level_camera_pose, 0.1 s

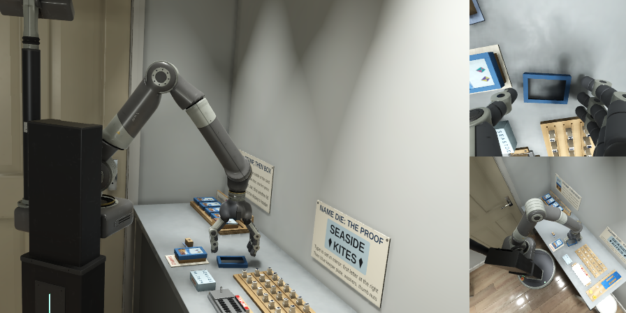R 39 597 1485, 1 100 1, 99 -1 16, 107, tips 0 -66 176, 30 65 178, 0 64 178, -30 65 178. Base. Camera 658, 1 18 98, 100 -7 0
R510649621501600501599499516107t500500500i500500500m500500500r500500500 B500500500

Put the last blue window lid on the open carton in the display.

R510649620501600500599499515107i500501500
